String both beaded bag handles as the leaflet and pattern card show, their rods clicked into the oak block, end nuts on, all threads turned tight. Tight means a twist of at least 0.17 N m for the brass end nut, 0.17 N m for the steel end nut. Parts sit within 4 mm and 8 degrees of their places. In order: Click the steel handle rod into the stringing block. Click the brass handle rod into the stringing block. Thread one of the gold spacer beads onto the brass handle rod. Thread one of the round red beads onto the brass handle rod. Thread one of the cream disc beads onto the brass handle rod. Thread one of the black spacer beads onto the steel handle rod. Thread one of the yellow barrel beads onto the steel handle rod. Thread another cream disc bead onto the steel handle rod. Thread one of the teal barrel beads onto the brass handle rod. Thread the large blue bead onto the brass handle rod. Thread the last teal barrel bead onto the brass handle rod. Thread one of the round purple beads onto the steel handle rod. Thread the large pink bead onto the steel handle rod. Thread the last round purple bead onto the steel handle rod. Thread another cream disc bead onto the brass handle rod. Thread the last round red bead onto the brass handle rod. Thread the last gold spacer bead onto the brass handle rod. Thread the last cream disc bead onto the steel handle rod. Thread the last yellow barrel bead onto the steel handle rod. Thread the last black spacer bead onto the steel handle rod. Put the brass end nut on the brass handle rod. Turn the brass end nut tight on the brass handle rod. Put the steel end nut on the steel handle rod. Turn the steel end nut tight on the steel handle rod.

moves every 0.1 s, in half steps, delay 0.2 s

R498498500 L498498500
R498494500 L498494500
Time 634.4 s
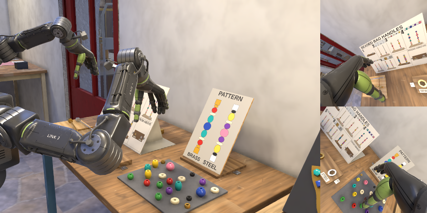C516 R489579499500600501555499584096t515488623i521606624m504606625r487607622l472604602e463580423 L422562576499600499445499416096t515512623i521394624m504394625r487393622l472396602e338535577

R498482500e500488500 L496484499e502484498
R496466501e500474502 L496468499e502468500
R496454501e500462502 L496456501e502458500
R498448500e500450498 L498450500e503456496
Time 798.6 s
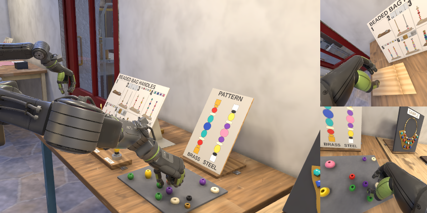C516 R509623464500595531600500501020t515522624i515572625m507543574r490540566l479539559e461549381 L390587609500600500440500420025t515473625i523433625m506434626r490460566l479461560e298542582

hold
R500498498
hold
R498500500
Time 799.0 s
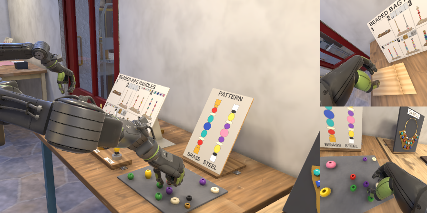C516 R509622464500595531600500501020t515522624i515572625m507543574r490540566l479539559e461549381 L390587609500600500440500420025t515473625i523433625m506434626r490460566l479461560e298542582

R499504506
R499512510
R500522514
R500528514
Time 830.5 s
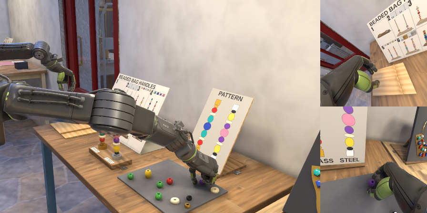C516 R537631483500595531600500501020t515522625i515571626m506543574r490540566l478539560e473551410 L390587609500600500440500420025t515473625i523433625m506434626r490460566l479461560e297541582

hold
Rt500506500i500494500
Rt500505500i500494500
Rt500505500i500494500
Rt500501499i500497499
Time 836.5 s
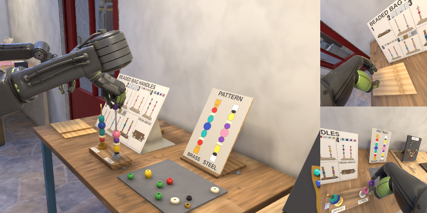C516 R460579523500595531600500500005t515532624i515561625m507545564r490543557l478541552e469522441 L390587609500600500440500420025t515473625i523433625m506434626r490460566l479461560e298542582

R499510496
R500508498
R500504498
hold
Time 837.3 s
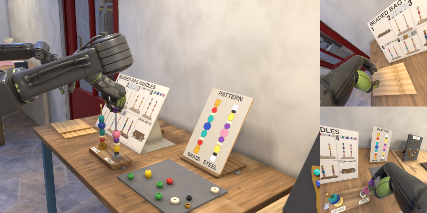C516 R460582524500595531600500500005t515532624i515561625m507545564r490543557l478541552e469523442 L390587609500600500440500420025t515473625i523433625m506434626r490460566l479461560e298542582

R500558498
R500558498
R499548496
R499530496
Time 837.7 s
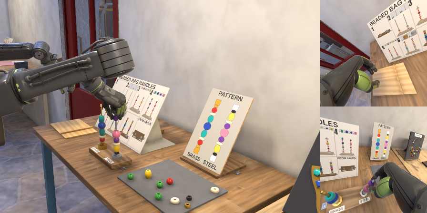C516 R460591524500595531600500500005t516532624i515561625m507545564r490543557l478541552e470527443 L390587609500600500440500420025t515473625i523433625m506434626r490460566l479461560e298542582

R500514498
R500504498
hold
hold
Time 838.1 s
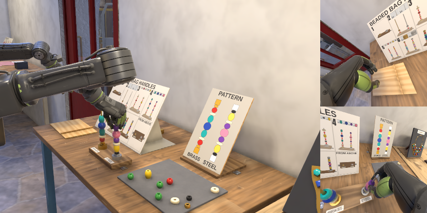C516 R460599524500595531600500500005t516532624i515561625m507545564r490543557l478541552e471532445 L390587609500600500440500420025t515473625i523433625m506434626r490460566l479461560e297542582

Rt500502500i501496499
R499496496t500501500i500499500
R499494492t500498500i500502500
R500492484t500496500i499504500
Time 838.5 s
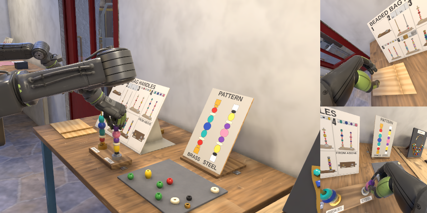C516 R460599524500595531600500500006t516532624i516561625m507545564r490543557l478541552e471532445 L390587609500600500440500420025t515473625i523433625m506434626r490460566l479461560e297542582

R504490469t500489500i500511500m500500502r500500502l500500502
R512490454t500489500i500512500m500498504r500498504l501498503e506492455
R530500439500502500500t500493500i500507500m500498505r500500504l500499502e509498434
R545512429m500499507r500498505l501498503e509512418
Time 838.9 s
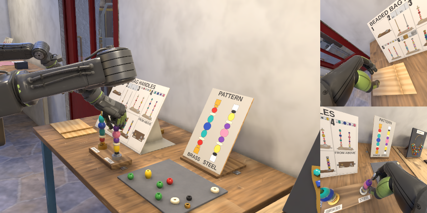C516 R461597519500595531600500500018t516524624i515569626m507544565r490543559l478541553e472531438 L389587609500600500440500420025t515473625i523433625m506434626r490460566l479461560e297542582

R553522424500502500500m499501506r500499505l501498503e508522406
R556524422500504500500e501524403
R558526420m500501502l500500502e493524402
R558526420500502500500m500500501e485526401
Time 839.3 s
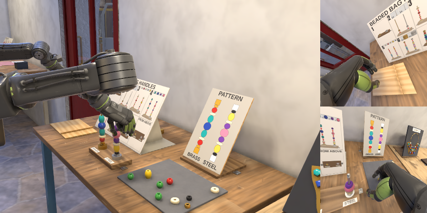C516 R471601504501595531600500499024t515520624i515574626m506543573r490540565l479538557e473535418 L390587609500600500440500420025t515473625i523433625m506434626r490460566l479461560e298542582

R558526420500504500500e479528404
R560524421l500501501e473528407
R558524422500502500500e466536414
R558526420500504500500
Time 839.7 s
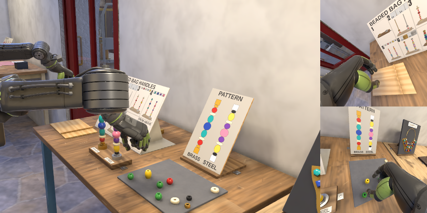C516 R483606489501595531600500497024t515520624i515574626m506544574r490541566l479539558e471539402 L390587609500600500440500420025t515473625i523433625m506434626r490460566l479461560e298542582

R558524422
R558524422502502500500
R558526422500504500500
R558524424
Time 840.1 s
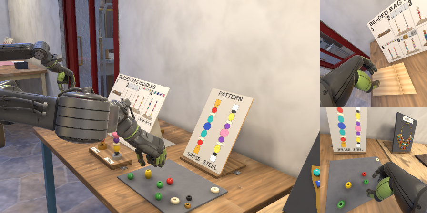C516 R496612471501595531600500495024t515520624i515574626m506543574r490541566l479539559e462547384 L390587609500600500440500420025t515473625i523433625m506434626r490460566l479461560e298542582

R550526435500502498500e476506471
R540528448502502498500
R524524471
R509518489500502500500
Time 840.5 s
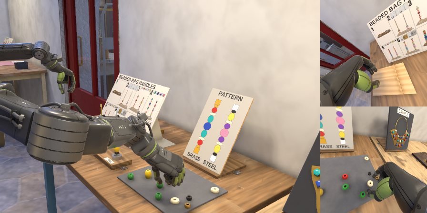C516 R509618455502595531600500493024t515520624i515574626m506543574r490541566l479539559e455550374 L390587609500600500440500420025t515473625i523433625m506434626r490460566l479461560e298542582

R502506498
hold
hold
hold
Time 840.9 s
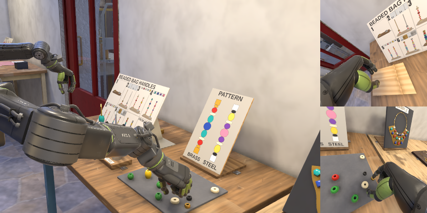C516 R513623451502595531600500492024t515520624i515574626m506543574r490541566l479539559e455550373 L390587609500600500440500420025t515473625i523433625m506434626r490460566l479461560e298542582

hold
R496498503
R496496503
hold
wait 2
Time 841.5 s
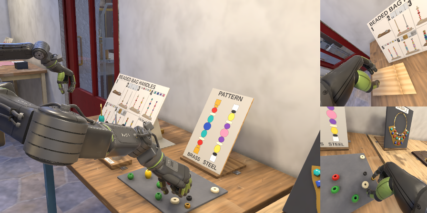C516 R513623451502595531600500492024t515520624i515574626m506543574r490541566l479539559e455550373 L390587609500600500440500420025t515473625i523433625m506434626r490460566l479461560e298542582

R499504504
R499510510
R500520514
R500528516
R498530512
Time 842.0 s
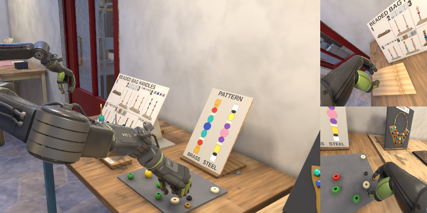C516 R513624453502595531600500492024t515520624i515574626m506543574r490541566l479539559e456550375 L390587609500600500440500420025t515473625i523433625m506434626r490460566l479461560e298542582

R499526506
R498518500
R498508500
hold
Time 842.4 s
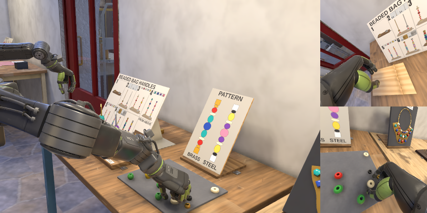C516 R513631455502595531600500492024t515520624i515574626m506543574r490541566l479539559e460550379 L390587609500600500440500420025t515473625i523433625m506434626r490460566l479461560e298542582

hold
hold
Rt500505500i500495500
hold
R498502498i500494500
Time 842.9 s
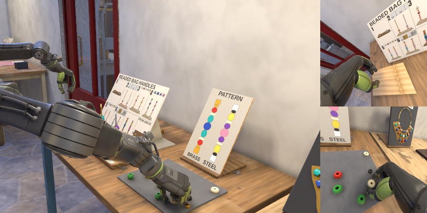C516 R513631456503595531600500492023t515520624i515573625m506543574r490541566l479539559e460550380 L390587609500600500440500420025t515473625i523433625m506434626r490460566l479461560e298542582

Rt500503500i500494499
Rt500503500i500493499
Rt500503500i500494500
Rt499503500i500496500
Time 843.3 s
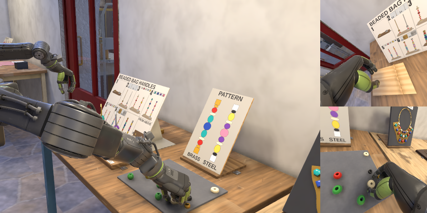C516 R513631456503595531600499492017t516525624i515570626m506543574r490541566l479539559e460550380 L390587609500600500440500420025t515473625i523433625m506434626r490460566l479461560e298542582

Rt499504500i500496500
Rt499500500i500498500
Rt500503499i500496499m500500499r500500499l500500499
Rm500500497r500500497l500500498
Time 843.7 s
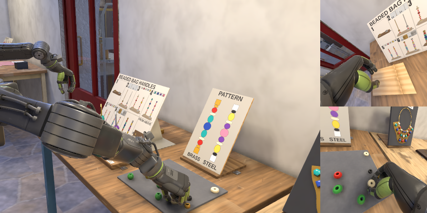C516 R513631456503595531600500492012t515527625i515565626m506543574r490541566l479539559e460550380 L390587609500600500440500420025t515473625i523433625m506434626r490460566l479461560e298542582

Rt500505499i500494499l500500497
R496504499m500500497r500500497
hold
hold
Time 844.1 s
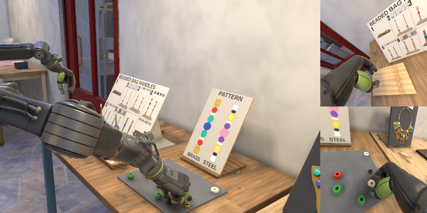C516 R513631456503595531600500492011t515527624i515564626m506544571r490541563l478539557e460550380 L390587609500600500440500420025t515473625i523433625m506434626r490460566l479461560e298542582

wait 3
R496498499
R496492499t501503500i501496499m500500499
R498484498
R498478500i500497499
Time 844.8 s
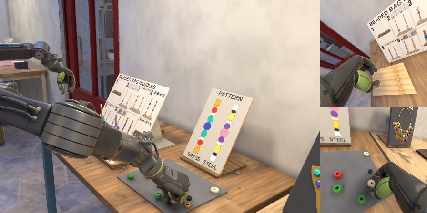C516 R513631456503595531600500492011t515527624i515564626m506544570r490540562l478539556e460550380 L390587609500600500440500420025t515473625i523433625m506434626r490460566l479461560e298542582

R498484500t500504499m500500501
hold
hold
hold
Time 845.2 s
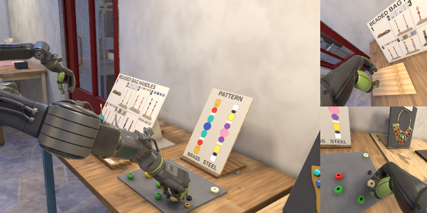C516 R513628456502595531600500492012t515527625i515564626m506544570r490540562l478539556e459550379 L390587609500600500440500420025t515473625i523433625m506434626r490460566l479461560e298542582

R498490498
R496480501
R483466512
R469456528
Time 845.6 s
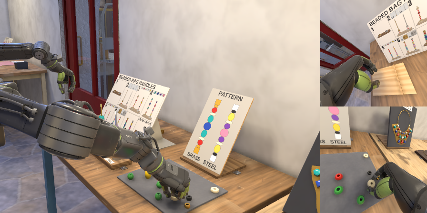C516 R513627456502595531600500492011t515527624i515564626m506544570r490540562l478539556e459550378 L390587609500600500440500420025t515473625i523433625m506434626r490460566l479461560e298542582

R451454545500498500500
R437454561
R430456568498498500500
R428458568
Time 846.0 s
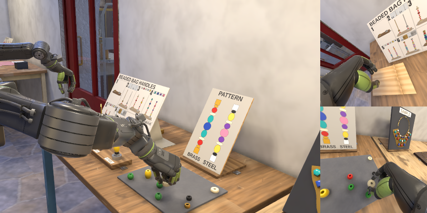C516 R505619463502595531600500493011t515527624i515564626m506544570r490540562l478539556e459549378 L390587609500600500440500420025t515473625i523433625m506434626r490460566l479461560e298542582

R428458566500498500500
R426456568500496500500
R428456568e534474574
R430458568500498502500e531468583
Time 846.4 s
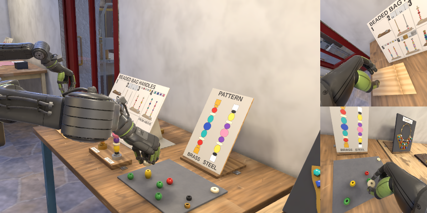C516 R489609478502595531600500494011t515527624i515564626m506544570r490540562l478539556e465546388 L390587609500600500440500420025t515473625i523433625m506434626r490460566l479461560e298542582

R428458568500496500500e528468587
R428458566e521468596
R428458566e515468601
R430458566500498502500e505468602
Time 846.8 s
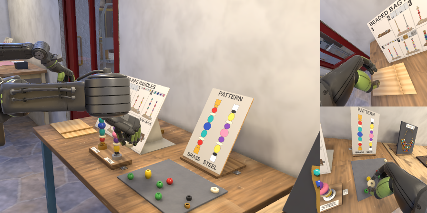C516 R471599495502595531600499496011t515527624i515564626m506544570r490540562l478539556e473538412 L390587609500600500440500420025t515473625i523433625m506434626r490460566l479461560e298542582

R430456568e498466603
R431456570500496500500e490468604
R437458571e481474601
R445458576e474472596
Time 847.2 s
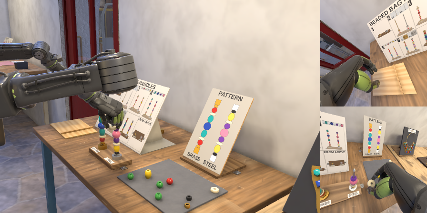C516 R457591509501595531600500497011t515527624i515564626m506544570r490540562l478539556e474533429 L390587609500600500440500420025t515473625i523433625m506434626r490460566l479461560e298541582

R456458582500498500500e469474589
R465460587500496500500e466478581
R473468582e467486571
R479474571502498500500e469490559
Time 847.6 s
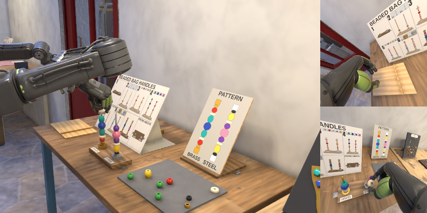C516 R446582527501595530600500499011t515527624i515564626m506544570r490540562l478539556e468527451 L389587609500600500440500420025t515473625i523433625m506434626r490460566l479461560e298542582

R488486546
R495494525
R499498508
hold
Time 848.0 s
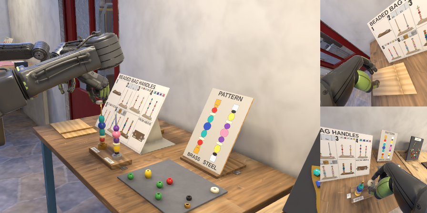C516 R442578541500595530600500500011t515527624i515564626m506544570r490540562l478539556e461524464 L389587609500600500440500420025t515473625i523433625m506434626r490460566l479461560e298542582

hold
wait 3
R501498496
R503498494
hold
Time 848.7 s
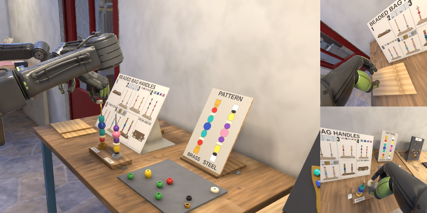C516 R442578542500595531600500500011t515527624i515564626m506544570r490540562l478539556e461524465 L390587609500600500440500420025t515473625i523433625m506434626r490460566l479461560e298542582

hold
hold
hold
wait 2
R499498510
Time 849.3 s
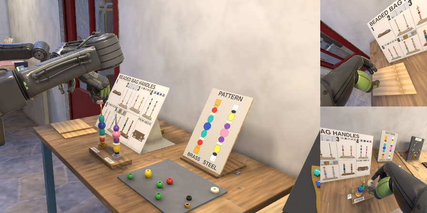C516 R442578541500595531600500500011t515527624i515564626m506544570r490540562l478539556e461524464 L390587609500600500440500420025t515473625i523433625m506434626r490460566l479461560e298542582

R499498522
R497500525
R498502518
R499504510
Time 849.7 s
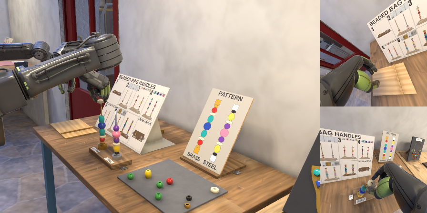C516 R442578545500595531600500500011t515527624i515564626m506544570r490540562l478539556e460525466 L390587609500600500440500420025t515473625i523433625m506434626r490460566l479461560e298542582

R501504504
R500506500
R500508498
R499510496
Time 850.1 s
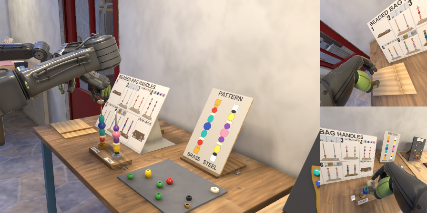C516 R442580548500595531600500500011t515527624i515564626m506544570r490540562l478539556e459526469 L390587609500600500440500420025t515473625i523433625m506434626r490460566l479461560e298542582

R499510496
hold
hold
hold
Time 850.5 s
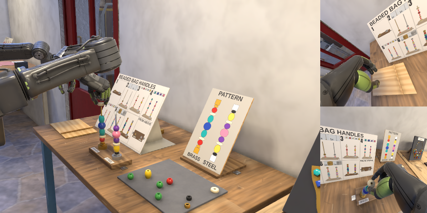C516 R442582548500595531600500500011t515527624i515564626m506544570r490540562l478539556e459527469 L390587609500600500440500420025t515473625i523433625m506434626r490460566l479461560e298542582

R499504496
R499512496
R500524498
R500534498
R500534498e501514506
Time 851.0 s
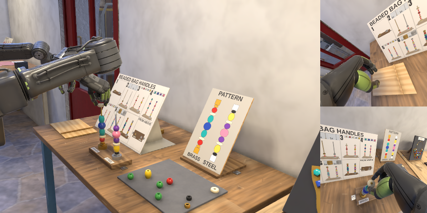C516 R442583547500595531600500500011t515527624i515564626m506544570r490540562l478539556e459528470 L390587609500600500440500420025t515473625i523433625m506434626r490460566l479461560e298542582

R499528496e501510504
R499518496
R499510496
hold
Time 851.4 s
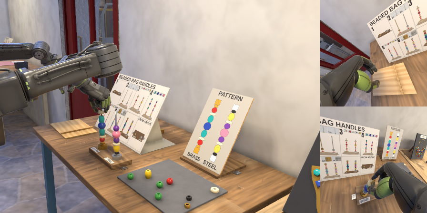C516 R442591548500595531600500500011t515527624i515564626m506544570r490540562l478539556e459531471 L390587609500600500440500420025t515473625i523433625m506434626r490460566l479461560e298541582

hold
hold
Rt500502500i500498500
R501496496t500499500i500499500
R501494492t500498500i500502500
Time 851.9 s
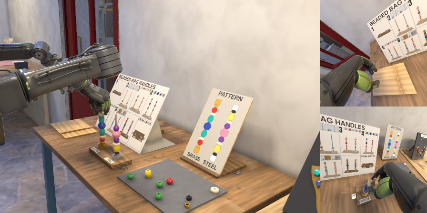C516 R442592547500595531600500500011t515527624i515564626m506544570r490540562l478539556e459532471 L390587609500600500440500420025t515473625i523433625m506434626r490460566l479461560e298542582

R500492482t500496500i500504500
R499490464t500493500i500510500m500500501r500500501l500500501
R499490448500502500500t500495500i500508500m500500502r500500502l500500502
R500500425500504500500m500500502
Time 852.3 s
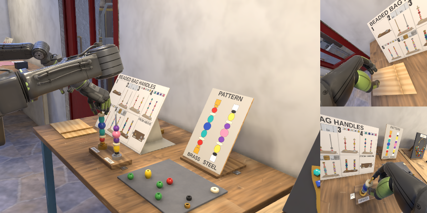C516 R442591544500595531600500500018t515523625i515569626m506544570r490540562l478539556e461532468 L390587609500600500440500420025t515473625i523433625m506434626r490460566l479461560e298542582

R502510409500506500500m500500502r500500502l501500502e527498448
R505518400500508500500m500500502r500500502e527500444
R513522401500508500500e528508438
R533526415498508500500l500500501e529512430
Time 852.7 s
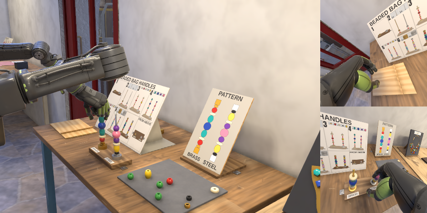C516 R442592528501595531600500497023t515520624i515574626m506544573r490540564l479539558e465531460 L390587609500600500440500420025t515473625i523433625m506434626r490460566l479461560e298542582

R557530428498508500500m500500501e528518420
R574530438500508502500e524520408
R585530442500508502500e518520405
R588532446500508500500e512522408
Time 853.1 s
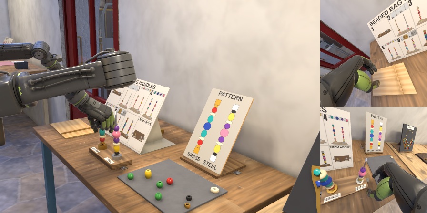C516 R452599511503595531600500491024t515520625i515574626m506544574r490540566l479539559e472534445 L390587609500600500440500420025t515473625i523433625m506434626r490460566l479461560e298542582

R588532448500508498500e505522415
R588530446500508498500e499520417
R588528448500508500500e495520420
R588530448500508500500e491520433
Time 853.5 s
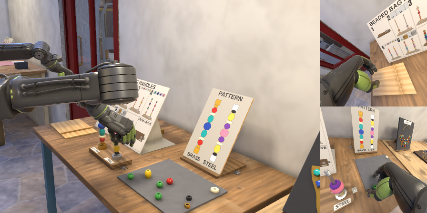C516 R472606499505595531599500485024t515520625i515574626m506543574r490540566l479539560e474538424 L390587609500600500440500420025t515473625i523433625m506434626r490460566l479461560e297542582

R588532448500508500500e490516437
R586530448500506500500e489514445
R584530449500508498500
R575532456500508498500
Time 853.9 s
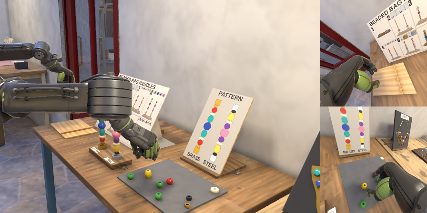C516 R494614487506595530598501479024t515520625i515574626m506543574r490540566l479539560e472543405 L390587609500600500440500420025t515473625i523433625m506434626r490460566l479461560e298541582

R560532466
R538526481502504500500
R515518492
R502508500
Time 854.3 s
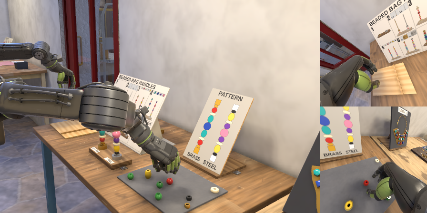C516 R507621479507595530597500475024t515520625i515574626m506543574r490540566l479539560e471546401 L390587609500600500440500420025t515473625i523433625m506434626r490460566l479461560e298541582

hold
hold
hold
hold
hold
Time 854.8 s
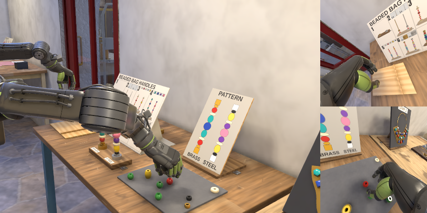C516 R508623479508595530597500474024t515520625i515574626m506543574r490540566l479539560e471547401 L390587609500600500440500420025t515473625i523433625m506434626r490460566l479461560e298541582

R498496502
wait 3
R500502502t500504499i500495499m500500499
R501508508m500500498r500500499l500500498
R504518514t500503500m499500500r499500500l501500500
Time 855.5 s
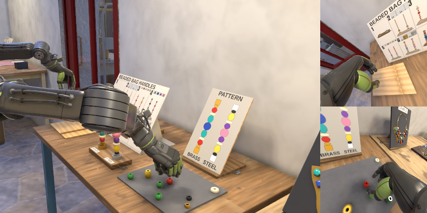C516 R508623480508595530597500474024t515520625i515574626m506543574r490540566l479539560e471547401 L390587609500600500440500420025t515473625i523433625m506434626r490460566l479461560e298541582

R504526516m500500499r500500499l500500499e510506529
R504528512t500499501i500502501m500500501r500500501l500500501e510508527
R501524506500500498500m500500501e504508518
R498516500t500499500i500501500
